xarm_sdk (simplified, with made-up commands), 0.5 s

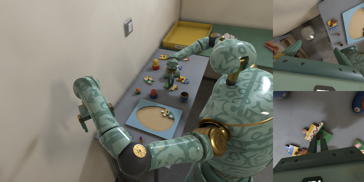R 526 -263 28, 1 0 -100, 74 67 0, 12. L 520 398 309, 1 -1 -100, -48 -88 1, 110. Base. Camera 69 669 939, 47 -56 -68, -81 -59 -8
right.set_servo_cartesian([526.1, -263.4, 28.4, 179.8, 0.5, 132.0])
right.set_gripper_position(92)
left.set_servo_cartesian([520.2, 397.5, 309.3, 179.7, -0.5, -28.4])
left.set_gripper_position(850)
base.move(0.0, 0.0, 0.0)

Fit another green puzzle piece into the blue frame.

right.set_servo_cartesian([518.3, -246.9, 88.9, 179.7, 0.5, 122.7])
right.set_gripper_position(0)
left.set_servo_cartesian([520.2, 397.8, 309.2, 179.7, -0.5, -28.4])
base.move(0.1, -0.1, 0.0)
